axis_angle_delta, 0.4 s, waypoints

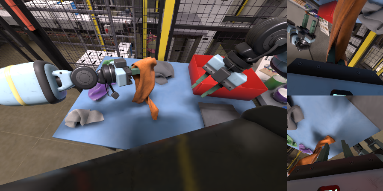R 362 -292 202, 7 34 -94, -87 -43 -23, 39. L 484 -97 251, 18 -97 -16, 95 21 -21, 4. Base. Head -14 54. Camera 185 -17 499, 56 -14 -81, -25 -97 0

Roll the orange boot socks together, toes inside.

right position: 0.0 0.0 0.0
left position: 2.8 3.2 1.2; rotation: -0.73 -0.26 0.63 7.4; gripper: 0.0
base: 0.0 0.0 0.0
head: 0.0 -0.1
